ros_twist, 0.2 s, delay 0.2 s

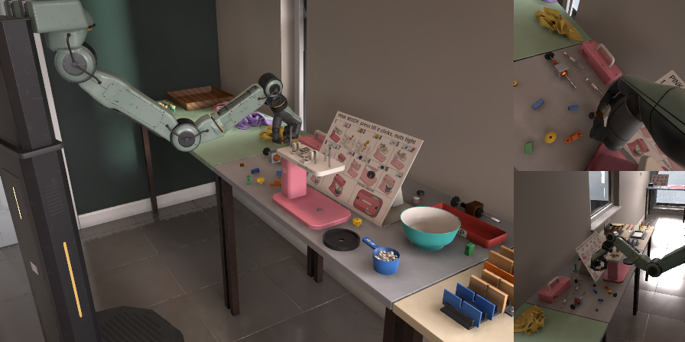R 694 -297 955, -16 2 -99, 99 -4 -16, 4, tips 23 39 128, 25 70 130, 8 54 76, -14 51 67. Base. Camera -580 -1388 1549, 66 64 -39, 69 -73 -3

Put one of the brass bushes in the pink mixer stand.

twist: {linear: {x: -0.053, y: -0.243, z: 0.105}, angular: {x: 0.01, y: 0.03, z: 0.04}}
gripper: {position: 0.000}
thumb: {thumb_x: 0.000, thumb_y: 0.000, thumb_z: 0.000}
index: {index_x: 0.000, index_y: 0.000, index_z: 0.000}
middle: {middle_x: 0.000, middle_y: 0.000, middle_z: 0.000}
ring: {ring_x: 0.000, ring_y: 0.000, ring_z: 0.000}
cmd_vel: {linear: {x: 0.000, y: 0.000}, angular: {z: 0.00}}
